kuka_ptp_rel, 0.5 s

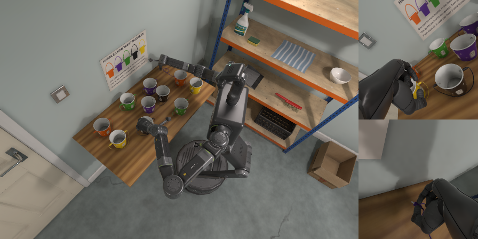R joints 50 37 -30 58 12 -82 75, 592 -513 836, 6 2 -100, 31 -95 0, 0, tips 18 36 106, 19 55 108, 7 45 63, -10 43 56, -22 42 51. L joints 89 64 -89 127 49 -51 52, 468 172 1008, 24 -11 -97, -87 41 -26, 11, tips 18 -29 106, 18 -65 108, 7 -43 74, -10 -40 66, -21 -39 60. Torso joints 301. Base. Camera 156 732 2143, 9 -51 -85, -96 -27 7

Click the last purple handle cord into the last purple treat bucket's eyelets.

R: PTP_REL {A1 -0.99, A2 5.03, A3 1.92, A4 11.19, A5 3.50, A6 -5.53, A7 -3.77}
L: GRIP(11.0)
